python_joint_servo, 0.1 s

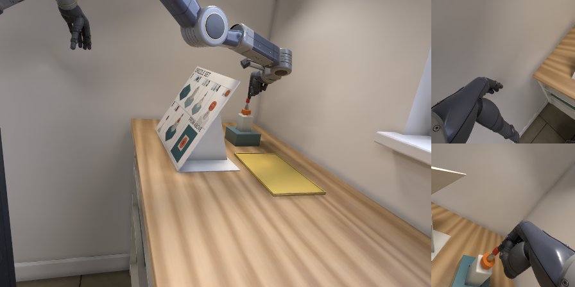R joints 31 56 -6 18 71 -61 -88, 676 -344 1023, 30 29 -91, 77 49 41, 0, tips 21 44 80, 17 48 124, 6 44 74, -10 41 66, -22 38 60. L joints 61 42 -92 131 11 -109 69, 381 202 1133, 0 -1 -100, -91 -42 0, 96, tips 15 12 123, 21 -106 124, 4 -106 125, -13 -107 122, -28 -104 102. Torso joints 788. Base. Camera -421 -699 1184, 88 38 -30, 43 -90 12
right.servo_j([0.542, 0.975, -0.112, 0.316, 1.240, -1.071, -1.536])
right.gripper.move(0.000)
right.move_thumb(0.021, 0.044, 0.080)
right.move_index(0.017, 0.048, 0.124)
right.move_middle(0.006, 0.044, 0.074)
right.move_ring(-0.010, 0.041, 0.066)
right.move_little(-0.022, 0.038, 0.060)
left.servo_j([1.073, 0.742, -1.607, 2.283, 0.184, -1.896, 1.203])
left.gripper.move(0.096)
left.move_thumb(0.015, 0.012, 0.123)
left.move_index(0.021, -0.106, 0.124)
left.move_middle(0.004, -0.106, 0.125)
left.move_ring(-0.013, -0.107, 0.122)
left.move_little(-0.028, -0.104, 0.102)
torso.move(0.788)
base.move(0.000, 0.000, 0.000)

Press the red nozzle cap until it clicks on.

right.servo_j([0.527, 0.997, -0.107, 0.194, 1.235, -1.035, -1.606])
right.move_index(0.017, 0.046, 0.123)
left.servo_j([1.045, 0.746, -1.583, 2.270, 0.192, -1.904, 1.203])
torso.move(0.787)
